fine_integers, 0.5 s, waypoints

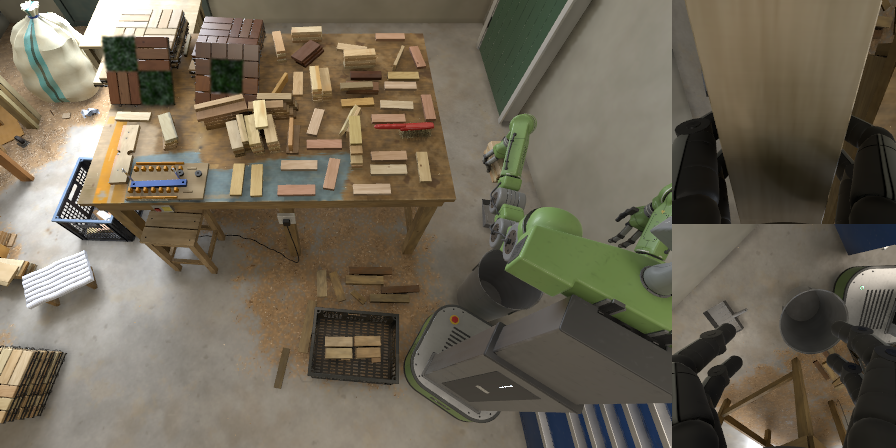R 559 -148 885, 0 0 -100, -100 0 0, 90, tips 18 -53 147, 18 53 147, -18 53 147, -18 -53 147. L 618 359 840, 0 0 -100, -59 81 0, 43, tips 19 30 146, 18 -30 146, -18 -30 146, -18 29 146. Base. Camera -530 438 2091, 38 24 -89, 55 -83 2
55927,-14786,88486,22200,-22204,-68,8977,1844,-5311,14686,1842,5267,14681,-1842,5268,14681,-1842,-5268,14681,61793,35945,83977,9718,-29875,21,4335,1850,2955,14587,1842,-2979,14595,-1842,-3007,14598,-1842,2935,14576,0,0,0

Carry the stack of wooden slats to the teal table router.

55916,-14788,88495,22199,-22203,-63,8993,1844,-5346,14690,1842,5348,14681,-1842,5349,14681,-1842,-5348,14681,53471,54872,82096,9585,-29907,20,2881,1849,320,13639,1842,865,12995,-1842,838,12953,-1842,-755,13030,-19,-7,1
